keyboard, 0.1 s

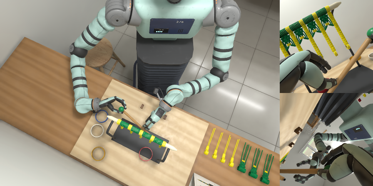R -86 962 219, 80 3 -59, 59 -17 79, 12, tips 13 27 104, 18 52 105, 4 52 105. L 29 982 153, -54 78 -33, 31 54 78, 24, tips 13 -21 105, 18 -58 105, 3 -58 105. Base. Camera 1895, 0 95 30, 100 0 0

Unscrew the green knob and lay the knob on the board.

L> a2 f3 s1 i1 e1 j2
